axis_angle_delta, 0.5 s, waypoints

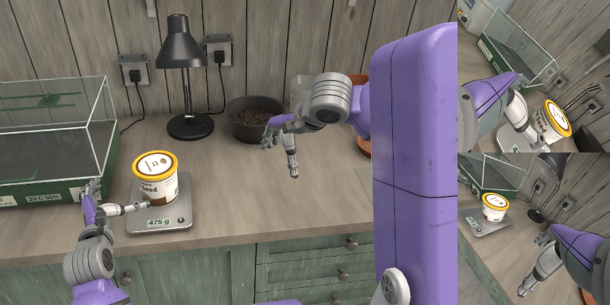R 558 58 209, 0 3 -100, 94 35 1, 96, tips 15 -11 123, 21 104 125, 4 104 126, -12 105 122. L 577 418 133, 79 -57 -21, -58 -81 -1, 96, tips 15 28 113, 21 -122 114, 4 -122 115, -12 -122 111. Camera -70 228 707, 80 -7 -60, -11 -99 -2

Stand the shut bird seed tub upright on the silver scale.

done
